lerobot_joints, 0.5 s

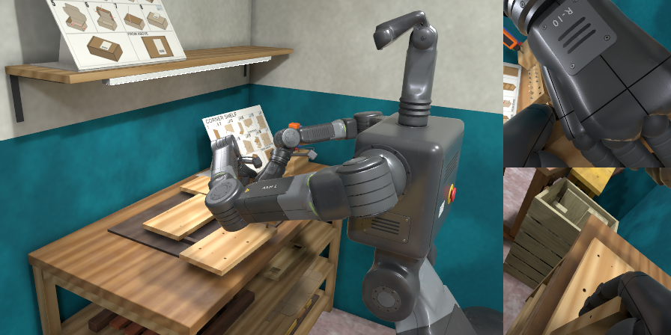R joints 78 50 -87 106 103 -55 -42, 408 -117 118, 1 0 -100, -1 100 0, 35, tips 16 21 125, 21 72 125, 4 71 125, -12 72 121, -28 74 109. L joints 68 2 -64 65 80 -70 -38, 499 -119 118, 0 0 -100, 0 100 0, 35, tips 15 -21 124, 21 -71 126, 4 -72 125, -13 -72 121, -28 -74 109. Torso joints 313. Base. Camera -202 961 689, 51 -79 -34, -84 -55 3
{"right_j1.pos": 78.3, "right_j2.pos": 49.8, "right_j3.pos": -87.2, "right_j4.pos": 106.2, "right_j5.pos": 103.2, "right_j6.pos": -55.4, "right_j7.pos": -42.2, "right_grip.pos": 37, "right_thumb_x.pos": 15.5, "right_thumb_y.pos": 21.2, "right_thumb_z.pos": 124.6, "right_index_x.pos": 21.1, "right_index_y.pos": 71.8, "right_index_z.pos": 125.3, "right_middle_x.pos": 3.7, "right_middle_y.pos": 71.4, "right_middle_z.pos": 125.2, "right_ring_x.pos": -12.1, "right_ring_y.pos": 71.8, "right_ring_z.pos": 121.5, "right_little_x.pos": -27.8, "right_little_y.pos": 74.5, "right_little_z.pos": 109.3, "left_j1.pos": 68.1, "left_j2.pos": 2.4, "left_j3.pos": -64.3, "left_j4.pos": 64.8, "left_j5.pos": 79.8, "left_j6.pos": -70.2, "left_j7.pos": -37.7, "left_grip.pos": 37, "left_thumb_x.pos": 14.8, "left_thumb_y.pos": -21.3, "left_thumb_z.pos": 124.4, "left_index_x.pos": 20.9, "left_index_y.pos": -71.5, "left_index_z.pos": 125.7, "left_middle_x.pos": 4.3, "left_middle_y.pos": -71.6, "left_middle_z.pos": 125.4, "left_ring_x.pos": -12.6, "left_ring_y.pos": -72.0, "left_ring_z.pos": 121.5, "left_little_x.pos": -28.1, "left_little_y.pos": -73.9, "left_little_z.pos": 109.1, "t1.pos": 313.4, "forward.pos": 0.0, "left.pos": 0.0, "turn_left.pos": 0.0}

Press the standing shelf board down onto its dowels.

{"right_j1.pos": 76.2, "right_j2.pos": 49.4, "right_j3.pos": -87.8, "right_j4.pos": 104.8, "right_j5.pos": 102.4, "right_j6.pos": -54.2, "right_j7.pos": -43.6, "right_grip.pos": 37, "right_thumb_x.pos": 15.5, "right_thumb_y.pos": 21.3, "right_thumb_z.pos": 124.6, "right_index_x.pos": 20.9, "right_index_y.pos": 71.3, "right_index_z.pos": 125.5, "right_middle_x.pos": 3.7, "right_middle_y.pos": 71.6, "right_middle_z.pos": 125.3, "right_ring_x.pos": -12.1, "right_ring_y.pos": 71.9, "right_ring_z.pos": 121.5, "right_little_x.pos": -27.0, "right_little_y.pos": 74.2, "right_little_z.pos": 109.4, "left_j1.pos": 66.7, "left_j2.pos": 2.1, "left_j3.pos": -64.7, "left_j4.pos": 63.2, "left_j5.pos": 79.2, "left_j6.pos": -69.0, "left_j7.pos": -39.4, "left_grip.pos": 37, "left_thumb_x.pos": 14.8, "left_thumb_y.pos": -21.1, "left_thumb_z.pos": 124.9, "left_index_x.pos": 21.3, "left_index_y.pos": -72.0, "left_index_z.pos": 125.7, "left_middle_x.pos": 4.3, "left_middle_y.pos": -71.7, "left_middle_z.pos": 125.4, "left_ring_x.pos": -12.5, "left_ring_y.pos": -71.6, "left_ring_z.pos": 121.4, "left_little_x.pos": -28.0, "left_little_y.pos": -74.0, "left_little_z.pos": 109.0, "t1.pos": 312.9, "forward.pos": -0.1, "left.pos": 0.0, "turn_left.pos": 0.0}
